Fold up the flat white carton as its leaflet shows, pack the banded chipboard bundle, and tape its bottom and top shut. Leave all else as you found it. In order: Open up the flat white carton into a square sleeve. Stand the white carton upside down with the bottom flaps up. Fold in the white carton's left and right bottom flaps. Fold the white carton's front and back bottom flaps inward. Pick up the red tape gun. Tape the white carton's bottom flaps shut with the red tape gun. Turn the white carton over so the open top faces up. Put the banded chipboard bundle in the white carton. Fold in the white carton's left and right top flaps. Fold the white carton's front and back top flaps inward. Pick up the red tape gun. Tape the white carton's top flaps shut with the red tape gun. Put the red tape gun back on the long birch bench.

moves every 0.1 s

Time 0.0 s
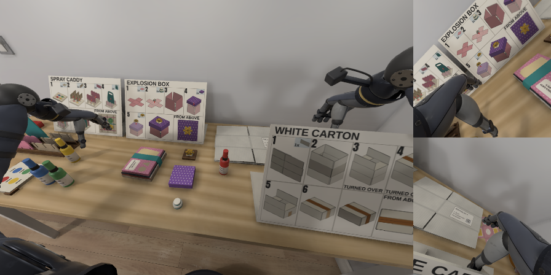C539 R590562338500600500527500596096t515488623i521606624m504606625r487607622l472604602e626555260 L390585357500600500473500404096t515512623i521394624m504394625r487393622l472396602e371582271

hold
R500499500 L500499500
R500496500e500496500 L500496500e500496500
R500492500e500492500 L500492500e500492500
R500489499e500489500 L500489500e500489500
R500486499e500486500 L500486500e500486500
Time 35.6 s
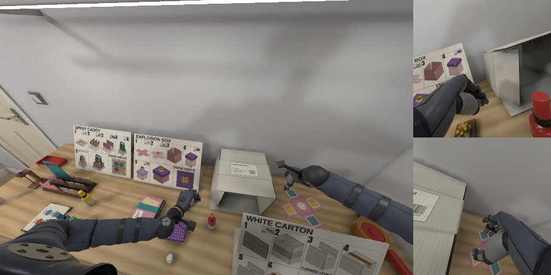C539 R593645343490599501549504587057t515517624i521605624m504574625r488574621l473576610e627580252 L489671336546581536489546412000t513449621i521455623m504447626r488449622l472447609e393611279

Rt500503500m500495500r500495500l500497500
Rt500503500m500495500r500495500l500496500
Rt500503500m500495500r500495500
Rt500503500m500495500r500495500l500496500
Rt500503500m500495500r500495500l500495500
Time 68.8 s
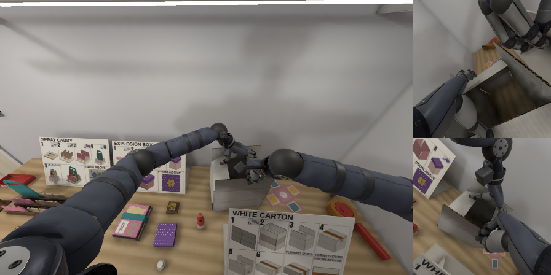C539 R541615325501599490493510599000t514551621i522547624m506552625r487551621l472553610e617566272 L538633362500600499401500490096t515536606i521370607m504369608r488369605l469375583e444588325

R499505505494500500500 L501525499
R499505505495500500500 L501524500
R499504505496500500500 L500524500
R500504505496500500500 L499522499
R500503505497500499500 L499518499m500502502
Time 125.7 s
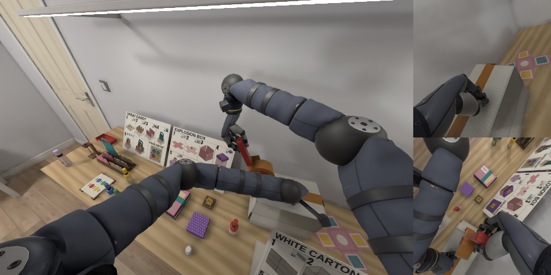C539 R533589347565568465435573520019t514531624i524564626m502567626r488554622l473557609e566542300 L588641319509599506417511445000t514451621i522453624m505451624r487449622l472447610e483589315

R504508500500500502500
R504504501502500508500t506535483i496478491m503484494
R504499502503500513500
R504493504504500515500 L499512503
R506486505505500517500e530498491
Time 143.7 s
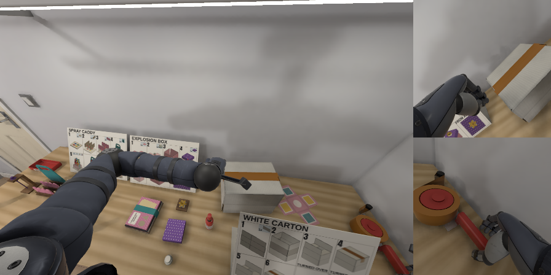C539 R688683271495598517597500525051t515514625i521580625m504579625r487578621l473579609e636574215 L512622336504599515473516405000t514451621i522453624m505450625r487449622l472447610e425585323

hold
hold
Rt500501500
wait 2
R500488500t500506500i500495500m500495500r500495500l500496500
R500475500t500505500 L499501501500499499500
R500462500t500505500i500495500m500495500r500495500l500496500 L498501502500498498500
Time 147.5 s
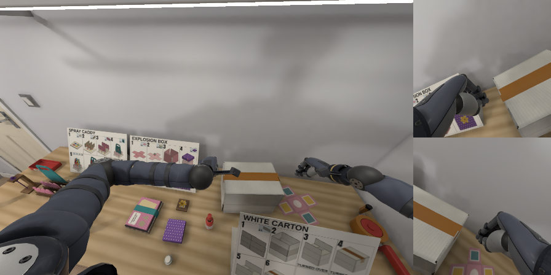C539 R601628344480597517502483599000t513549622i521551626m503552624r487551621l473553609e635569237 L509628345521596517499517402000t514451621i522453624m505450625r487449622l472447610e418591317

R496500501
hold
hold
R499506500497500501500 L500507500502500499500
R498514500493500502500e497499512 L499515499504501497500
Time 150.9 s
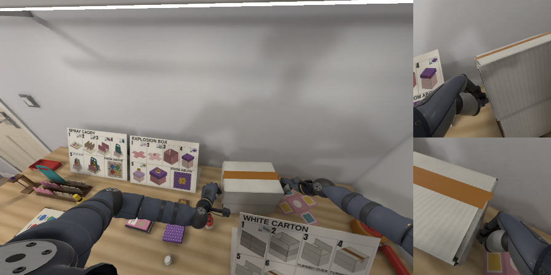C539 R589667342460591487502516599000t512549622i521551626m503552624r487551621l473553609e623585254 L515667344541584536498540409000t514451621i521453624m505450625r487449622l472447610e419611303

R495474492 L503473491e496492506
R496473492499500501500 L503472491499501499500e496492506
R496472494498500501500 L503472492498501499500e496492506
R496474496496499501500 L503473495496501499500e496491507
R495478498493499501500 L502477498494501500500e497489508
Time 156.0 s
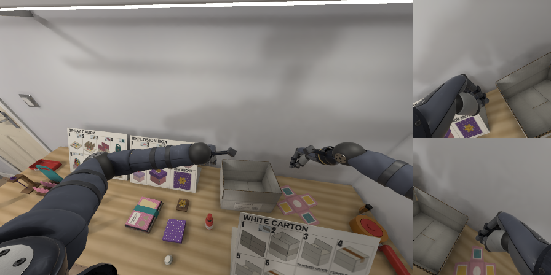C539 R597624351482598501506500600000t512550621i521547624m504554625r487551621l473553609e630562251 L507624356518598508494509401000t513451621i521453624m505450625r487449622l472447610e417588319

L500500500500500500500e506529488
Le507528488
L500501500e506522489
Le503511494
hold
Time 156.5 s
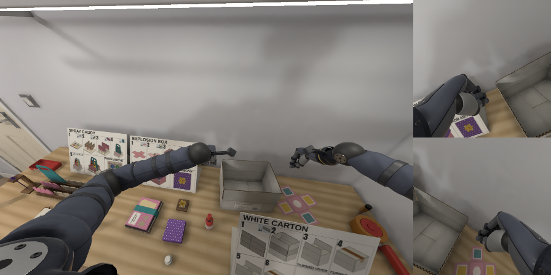C539 R597624351482598501506500600000t512550621i521547624m504554625r487551621l473553609e630562251 L507624357518598508494509401000t513451621i521453624m505450625r487449622l472447610e420600313

hold
R498500501 L500499500 B500500499
R497500502500499500500 L501499500 B500500496
R496500503 L504500499500501500500 B500500492
R496500503500499500500 L507500499500502500500 B500500488
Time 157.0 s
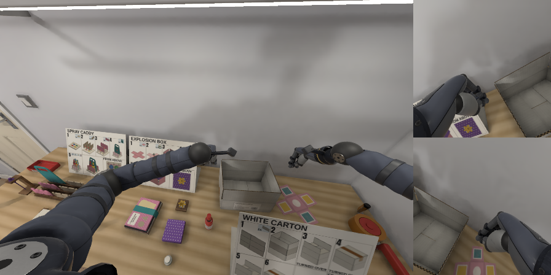C539 R596624352482598501505500600000t512550621i521547624m504554625r487551621l473553609e630563252 L508624356518598508494509401000t513451621i521453624m505450625r487449622l472447610e421600313

R494500504 L509500499 B500500485
R491500506500498500500 L508500499500501500500 B500500482
R488500509500497500500e495497510 L507500499500502500500 B500500480
R485500510501497500500 L505499499 B500500479
R483499512501497500500 L503500500 B500500479
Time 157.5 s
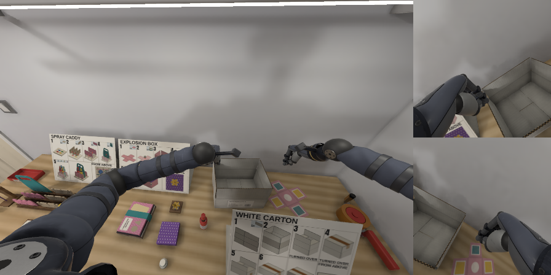C539 R590624356482598500501500600000t512550621i521547624m504554625r487551621l473553609e627562257 L512624356518598507491509401000t513451621i521453624m505450625r487449622l472447610e423600314

R482500512500496500500 L501500500 B500500480
R481500512500496500500 B500500481
R482500511500497500500 L498500500 B500500483
R483499510500497500500 L496500500 B500500485
R484499509500497500500 L495500500500499500500 B500500489
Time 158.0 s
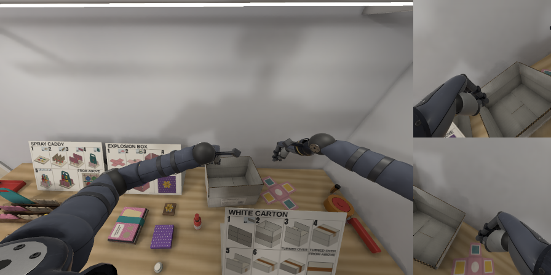C539 R581624362482598499495500600000t512550621i521547624m504554625r487551621l473553609e622563265 L512624356518598507491509401000t513451621i521453624m505450625r487449622l472447610e423600314

R486499507500497500500 L493500500 B500500493
R488500506500498500500 L492500501500498500500
R490500505500498500500 L492500501
R493500504 L493499501500499500500
R496500502 L495499500500499500500
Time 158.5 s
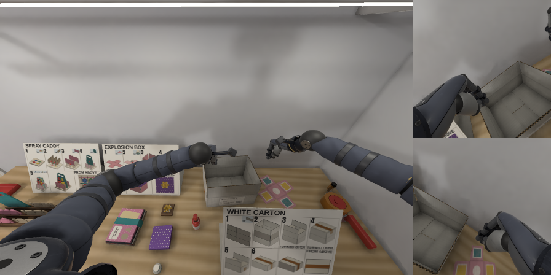C539 R575624365482598498490500600000t512550621i521547624m504554625r487551621l473553609e619564270 L508624357518598507493509401000t513451621i521453624m505450625r487449622l472447610e421600313

R498500501
hold
L500500500
hold
hold
R500500500500499500500 L491500496500504500500
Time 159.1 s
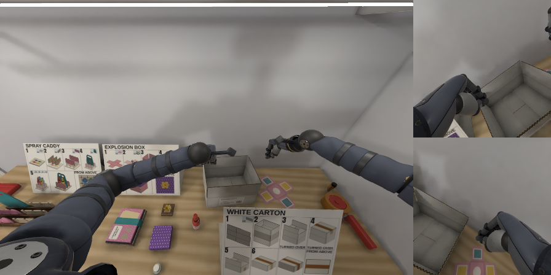C539 R574624366482598498491500600000t512550621i521547624m504554625r487551621l473553609e619564270 L507624357518598508494509401000t513451621i521453624m505450625r487449622l472447610e420600313

R500500499500498499500 L480500491500508501500
R500499499501498498500 L468500487500513501500
R500498499501497498500 L460500484500517501500
R500498498500497498500 L456500482500518501500
R501499498500497498500 L457501482500518502500
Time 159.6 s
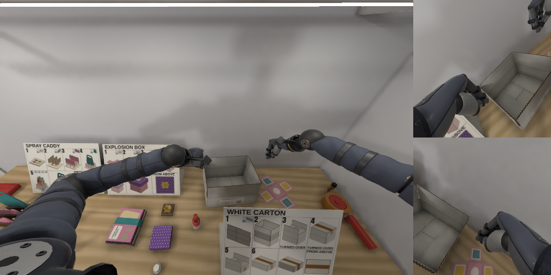C539 R575624365485599498486500599000t512551621i521547624m504554625r487551621l473553609e619564270 L493624350517598504472509404000t513451621i521453624m505450625r487449622l472447610e397593303

R502500499501497498500 L458501482500518502500
R503500499501497498500 L458501482499519501500
R502499499500497498500 L457500483499519501500
R501499499500496498500 L457500483500518502500
R500499499501496498500 L457501482500518502500
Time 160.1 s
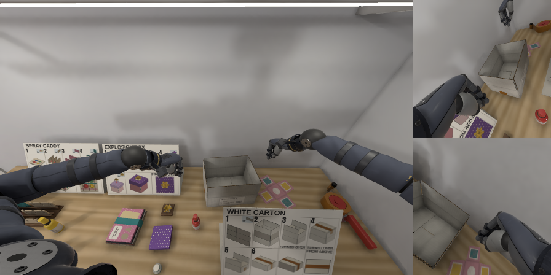C539 R576623365489599498480500598000t512551621i521547624m504554625r487551621l473553609e619564270 L467624340514599498438507422000t513451621i521453624m505450625r487449622l472447610e374571284

R501500498501497498500 L457502482499519501500
R502499498501497498500 L457501483499518501500
R502499499500497498500 L457501483500518502500
R501499499500497498500 L457501483500518502500
R501500499501497498500 L457501483499519502500
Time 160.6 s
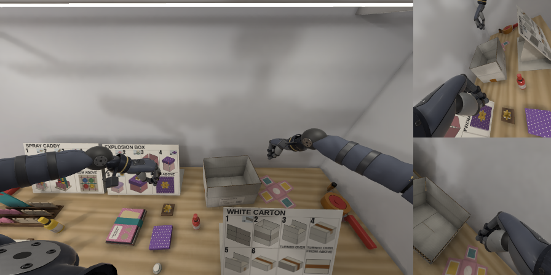C539 R576623364493600498475500597000t512551621i521547624m504554625r487551621l473553609e619563270 L445625331510599495417505444000t513451621i521453624m505450625r487449622l472447610e367548268

R501500499501497498500 L458500483499519501500e497484479
R501500499500497498500 L458500482500519501500
R501499499500497497500 L458501482500519501500
R501499499501497498500 L458501482499519502500
R501499499501496498500 L458501482499519502500
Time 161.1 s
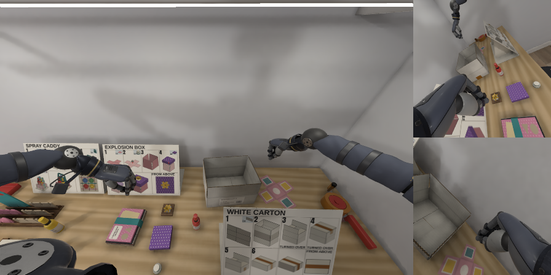C539 R577623364497600499469500595000t512551621i521547624m504554625r487551621l473553609e620563269 L422625321505600492403503475000t513451621i521453624m505450625r487449622l472447610e366541258

R502500499500496498500 L459501483500519502500
R501499499 L466501486500515501500
R500499499500499499500 L476501489499511501500
R501500499501499499500 L488501494499506501500
hold
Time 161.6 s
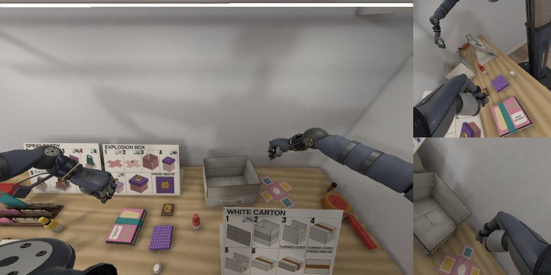C539 R578623363500600500464500593000t512551621i521547624m504554625r487551621l473553609e620563269 L404626313501600492400501502000t513451621i521453624m505450625r487449622l472447610e366539255

L500500500
R500500500
Lt505477488i498511495m500508496
Lt505484493i499499500m499504497r500499500
Lt502512504i502470504m498479503r499487503l498495501
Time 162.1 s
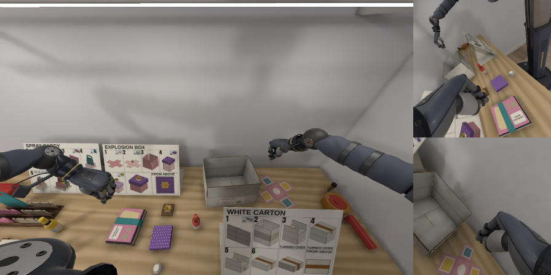C539 R578623363500600500464500593000t512551621i521547624m504554625r487551621l473553609e620563269 L404626313500600491400500502000t513450621i522449626m504449625r487448622l472447610e366539255

Lt501558501i501442496m498445499r498458502l493477501
Lt501578493i502425482m498429490r498439493l493451493
Lt499566485i498449481m501446483r500440483l498441479
Lt499535484i497478487r503463483l503457477
Lt500516488i498493493l502478482
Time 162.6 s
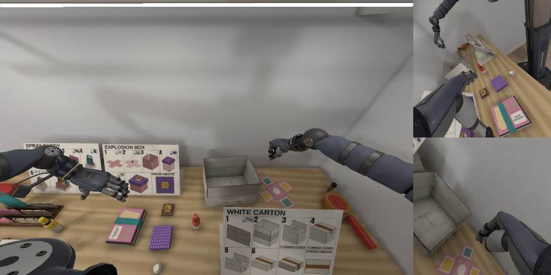C539 R578623363500600500464500593000t512551621i521547624m504554625r487551621l473553609e620563269 L404626313500600491400500502096t514531611i521374610m504375612r487375609l467382591e366539255

Lm501494495r501493494l504493492
Lt501504496r500495496l502495494
L500502500
L500512499i500499500l500498498
L500526499500501500500l500499499
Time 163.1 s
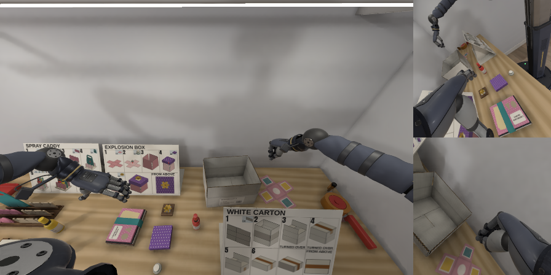C539 R578623363500600500464500593000t512551621i521547624m504554625r487551621l473553609e620563269 L404628313500600491400500502096t515536606i521370607m504370608r488369604l469375583e366540256

L500540499
L499550498501501500500
L499554498
L499553498501502501500
L500553497
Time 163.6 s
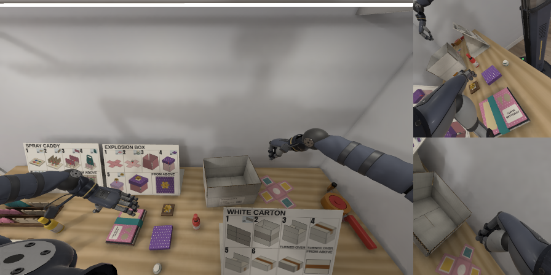C539 R578623363500600500464500593000t512551621i521547624m504554625r487551621l473553609e620563269 L404657312500600492400500505096t515536606i521370607m504370608r488369604l469375583e366551267

L500552498501501500500
L500546498501501500500
L499539499
L500532499
L500526499
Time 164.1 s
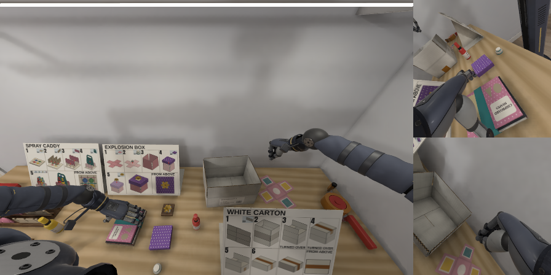C539 R578623363500600500464500593000t512551621i521547624m504554625r487551621l473553609e620563269 L404678311500600492400500506096t515536606i521370607m504370608r488369604l469375583e370566277

L500519500
L500514500
L501507500
hold
hold
hold
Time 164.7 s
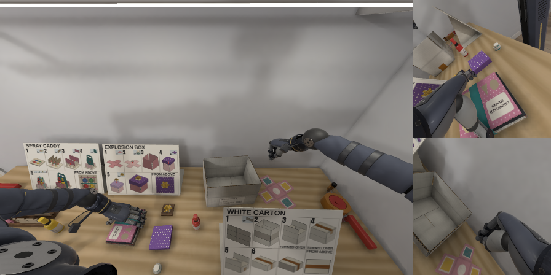C539 R578623363500600500464500593000t512551621i521547624m504554625r487551621l473553609e620563269 L404684312500600493400500506096t515536606i521370607m504370608r488369604l469375583e371571279

Lt500500501i500502501m500501501r500501501l500501501
Lt500496505i500506505m500505505r500505505l501504505
hold
Lt500496504i500504504m500505504r500505504
Lt500497503i500505504m500506504r500506504l502504505
Lt500497502i500505504m500505504r500506504l501505505
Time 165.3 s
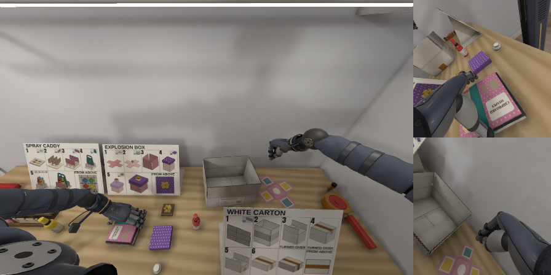C539 R578623363500600500464500593000t512551621i521547624m504554625r487551621l473553609e620563269 L404684312500600493400500506096t515531612i521377613m504376614r488376610l471379589e371571279

Lt500497502i500506504m500505504r500505504
Lt500497502i500505504m500505504r500504503l500504504
Lt500497502i500505504m500505504r500504503l501504503
Lt500497501i500505503m500505503r500505503l501504504
Lt500496502i500507504m500506503r500504503l500505504
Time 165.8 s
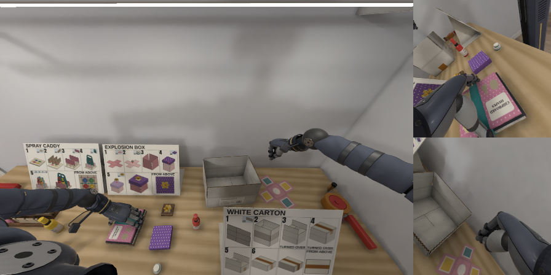C539 R578623363500600500464500593000t512551621i521547624m504554625r487551621l473553609e620563269 L404684312500600493400500506096t515527615i521384619m504384620r488382615l472386595e371571279

Lt500496502i500506503m500506503r500504503l500504503
Lt500496503i500505503m500505503r500504503l500505503
Lt500495503i500501500m500499500r500505503l500505503
Li500499500r500506503l500505504
Lt500496502i500499499r500506502l500504503
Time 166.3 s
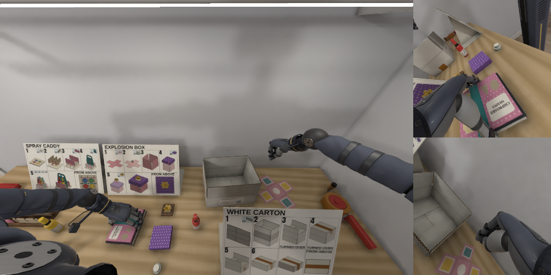C539 R578623363500600500464500593000t512551621i521547624m504554625r487551621l473553609e620563269 L404684312500600493400500506096t515519619i521389621m504387622r488389620l472394601e371571279

Lt500495503r500501500
Lt500495503l500502501
Lt500493502i500506502m500504501r500501500l500499500
hold
Lt500492502i500507504m500505502l500501501
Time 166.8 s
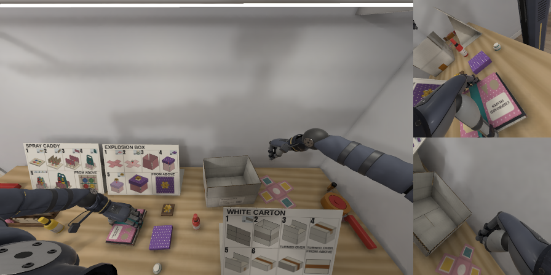C539 R578623363500600500464500593000t512551621i521547624m504554625r487551621l473553609e620563269 L403684312500600493400500506096t515516621i521390621m504388622r488389619l472396602e371570279

hold
hold
Lt500492502
hold
hold
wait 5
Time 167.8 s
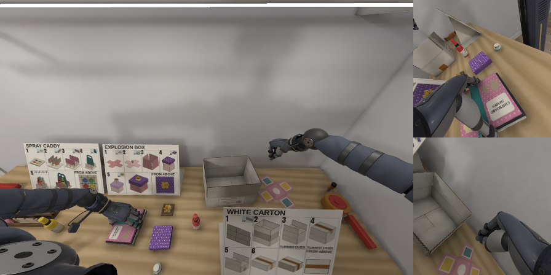C539 R578623363500600500464500593000t512551621i521547624m504554625r487551621l473553609e620563269 L403684312500600493400500506096t515515621i521389622m504388623r488390620l472398604e371570279

L500499500
L500496500
L500492500
L500487500
L500484500t499493502i500508503m500502500r500502501
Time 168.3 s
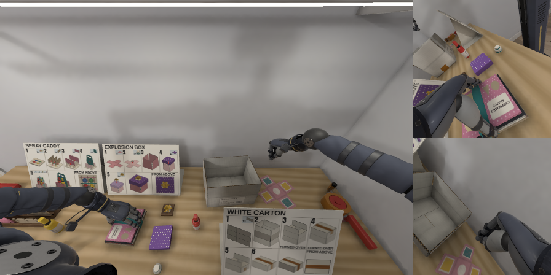C539 R578623363500600500464500593000t512551621i521547624m504554625r487551621l473553609e620563268 L404681311500600493400500506096t515513622i521391623m504389623r488390620l472398604e371568277

L500483500t499491503i500508503m500505501r500501500
L500480499t500492502i500505502
L499474500t501493502i500504501m500504501r499500500l500501501
L499474500t500495500i500503500r500503502l500503501
L499485499i500503500m500506501r500503502l500503502
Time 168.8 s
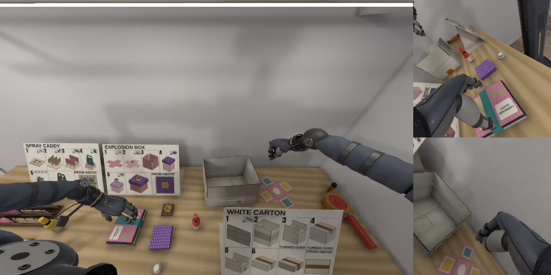C539 R578623363500600500464500593000t512551621i521547624m504554625r487551621l473553609e620563269 L403669311500600493400500506088t515501625i521401626m504395625r487392620l472400605e368559273

Lt500499499i500502499m500506500r500504501l500505502
L500500500t500497499i500503499m500506500r500506500l500505502
Lt500496499i500503499m500505500l500502501
Lt500494500i500505500m500506500r500505500l500504502
Lt500492500i500506500m500506500r500505500l500510502
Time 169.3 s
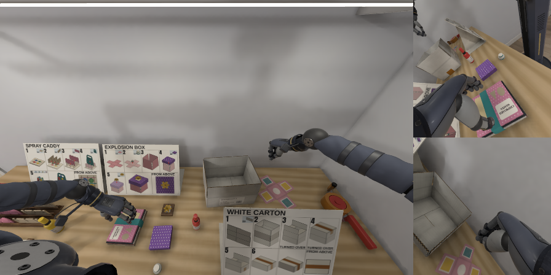C539 R578623363500600500464500593000t512551621i521547624m504554625r487551621l473553609e620563269 L403668311500600493400500506075t515496624i521407625m505404625r488400621l472406607e368559272

Li500506500m499505500r500505500l500504501
Lt500494500i500506500m499505500r500505500l500505500
Lt500495500i500506500m500505500r500505500l500505500
Li500506500m500505500r500505500
Lt500497500i500506500m500505500r500505500l500506500
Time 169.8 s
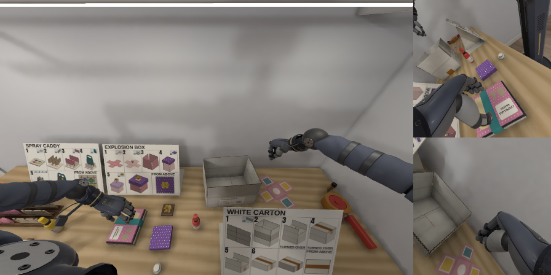C539 R578623363500600500464500593000t512551621i521547624m504554625r487551621l473553609e620563269 L403668311500600493400500506057t515487624i521417625m504413625r488408621l472417609e368559272

Lt500497500i500505500m500505500r500505500l500505500
Lt500497500i500505500m500505500r500505500l500505500
Lt500497500i500505500m500505500r500505500l500506500
Lt500497500i500505500m500505500r500505500l500505500
Lt500497500i500505500m500505500r500505500l500505500
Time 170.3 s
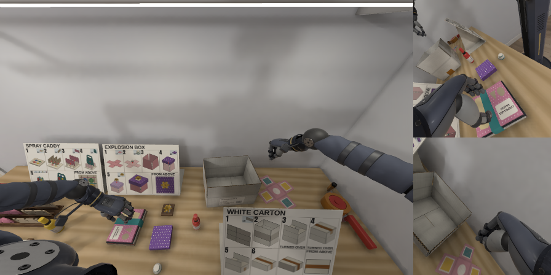C539 R578623363500600500464500593000t512551621i521547624m504554625r487551621l473553609e620563269 L403668311500600493400500506044t515482624i521425625m504421625r488416621l472426609e368559272

Lt500497500i500504500m500505500r500505500l500505500
Lt500497500i500504500m500505500r500505500l500505500
Lt500497500i500504500m500504500r500505500l500505500
Lt500497500i500504500m500504500r500505500l500505500
Lt500497500i500504500m500504500r500505500l500505500
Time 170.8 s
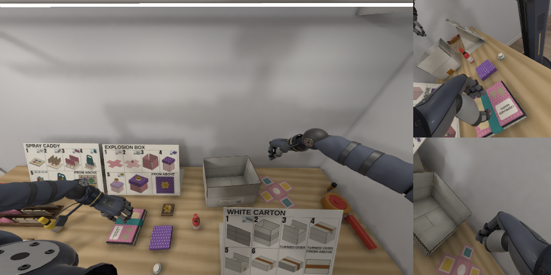C539 R578623363500600500464500593000t512551621i521547624m504554625r487551621l473553609e620563269 L403668311500600493400500506033t515478624i521432625m504428625r488424621l472434609e368559273

Lt500497500i500504500m500504500r500505500l500505500
Lt500496500i500504500m500504500r500505500l500505500
Lt500496500i500504500m500504500r500505500l500505500
Lt500496500i500504500m500504500r500505500l500505500
Lt500496500i500504500m500504500r500505500l500505500
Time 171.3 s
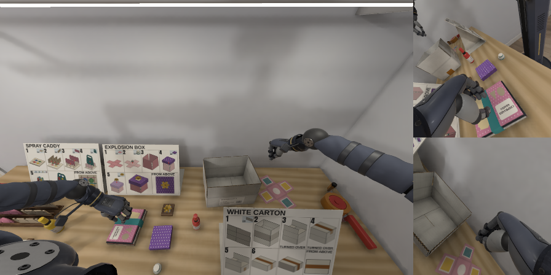C539 R578623363500600500464500593000t512551621i521547624m504554625r487551621l473553609e620563269 L403668311500600493400500506021t515473624i521438625m504435625r488432621l472442609e368559273

Lt500496500i500504500m500504500r500505500l501505500
Lt500499500i500502500m500502500r500502500l500502500
Lt500510500i500486500m500489500r500491500l500483500
Lt500519500i500477500m500481500r500481500l499473501
Lt500525500i500475500m500476500r500475500l500468499
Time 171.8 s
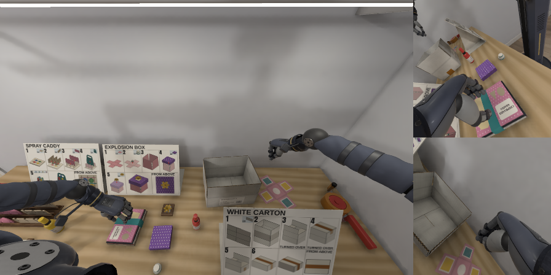C539 R578623363500600500464500593000t512551621i521547624m504554625r487551621l473553609e620563269 L403668311500600493400500506037t515479624i521428626m504427625r488426622l471430610e368559273

Lt500526500i500472500m500474500r500480501l500475497
Lt500523499i500480500m500473499r500475499l500479493
Lt500524494i500473492m500475495r500478496l500476487
Lt500523490i500478489m500474488r500473489l500478484
Lt500524485i500474483m500479486r500478486l499479483
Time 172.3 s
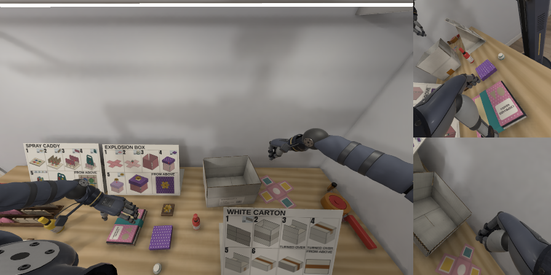C539 R578623363500600500464500593000t512551621i521547624m504554625r487551621l473553609e620563269 L403668311500600493400500506096t515522618i521384618m504382618r488383615l472387596e368559273

Lt499518487
Lt500510492i500490492m500491493r500492493
Lr500495496l499495495
Lt500502497l499496496
hold
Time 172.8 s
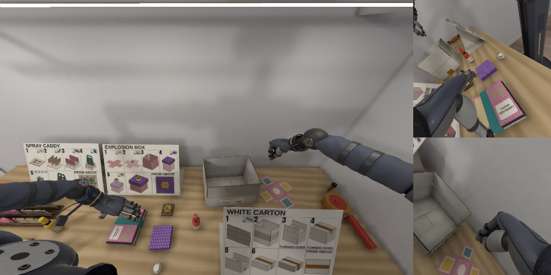C539 R578623363500600500464500593000t512551621i521547624m504554625r487551621l473553609e620563269 L403668311500600493400500506096t515536607i521371607m504370608r488370605l470376585e368559273

Lr500499499
hold
hold
L500506500
L501513500
L501521500
